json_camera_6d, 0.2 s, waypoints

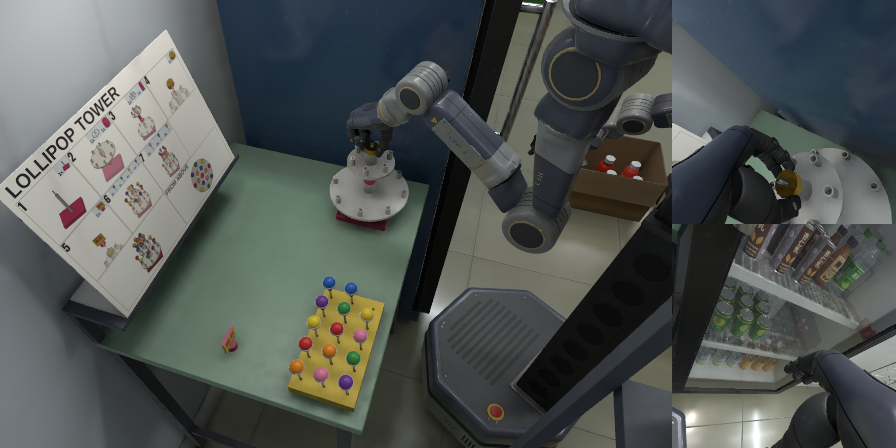R 561 -162 1206, 2 63 78, -66 -58 48, 96, tips 15 -12 123, 21 106 124, 4 106 125, -13 107 122, -28 104 102. L 76 -164 993, 1 64 77, 70 54 -46, 23, tips 15 -27 124, 24 -66 125, 6 -65 125, -9 -40 62, -21 -39 56. Base. Camera 1652, -1 -63 -78
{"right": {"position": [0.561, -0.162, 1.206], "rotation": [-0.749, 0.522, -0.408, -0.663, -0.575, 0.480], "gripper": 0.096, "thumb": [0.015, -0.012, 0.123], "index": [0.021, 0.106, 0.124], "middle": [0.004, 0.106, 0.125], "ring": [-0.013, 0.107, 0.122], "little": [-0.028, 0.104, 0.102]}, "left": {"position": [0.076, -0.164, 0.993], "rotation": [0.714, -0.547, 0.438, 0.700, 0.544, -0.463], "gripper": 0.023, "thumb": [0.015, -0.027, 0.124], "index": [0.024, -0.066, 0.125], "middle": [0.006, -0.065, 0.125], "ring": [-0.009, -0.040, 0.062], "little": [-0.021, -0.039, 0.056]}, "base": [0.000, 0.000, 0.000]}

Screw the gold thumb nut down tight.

{"right": {"position": [0.561, -0.162, 1.206], "rotation": [-0.749, 0.523, -0.407, -0.663, -0.575, 0.480], "gripper": 0.096, "thumb": [0.015, -0.012, 0.123], "index": [0.021, 0.106, 0.124], "middle": [0.004, 0.106, 0.125], "ring": [-0.013, 0.107, 0.122], "little": [-0.028, 0.104, 0.102]}, "left": {"position": [0.077, -0.165, 0.994], "rotation": [0.948, -0.258, 0.184, 0.317, 0.731, -0.605], "gripper": 0.008, "thumb": [0.016, -0.044, 0.120], "index": [0.023, -0.056, 0.122], "middle": [0.006, -0.057, 0.122], "ring": [-0.009, -0.040, 0.059], "little": [-0.021, -0.039, 0.055]}, "base": [0.000, 0.000, 0.000]}
